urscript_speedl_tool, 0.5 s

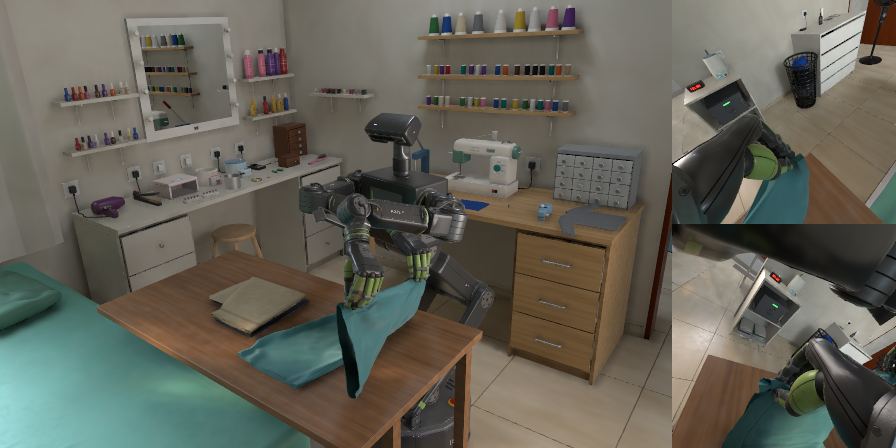R 221 683 1409, 13 96 -24, 48 -28 -83, 2, tips 14 30 124, 21 46 124, 2 48 126, -13 49 123, -27 49 109. L 3 570 1058, -31 93 -22, -51 3 86, 0, tips 13 -38 126, 22 -50 126, 4 -52 126, -13 -47 122, -28 -49 110. Base. Camera 1644, -2 34 94, 100 5 0

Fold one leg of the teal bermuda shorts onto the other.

speedl(in_tool([-0.002, 0.001, -0.002, 0.00, 0.00, 0.00]), a=5) # right
rq_move(255) # right
set_thumb([0.000, 0.000, 0.000]) # right
set_index([0.000, 0.000, 0.000]) # right
set_middle([0.000, 0.000, 0.000]) # right
set_ring([0.000, 0.000, 0.000]) # right
set_little([0.000, 0.000, 0.000]) # right
speedl(in_tool([-0.001, 0.002, 0.001, 0.00, 0.00, 0.00]), a=5) # left
rq_move(255) # left
set_thumb([0.000, 0.000, 0.000]) # left
set_index([0.000, 0.000, 0.000]) # left
set_middle([0.000, 0.000, 0.000]) # left
set_ring([0.000, 0.000, 0.000]) # left
set_little([0.000, 0.000, 0.000]) # left
set_base([0.000, 0.000, 0.000])
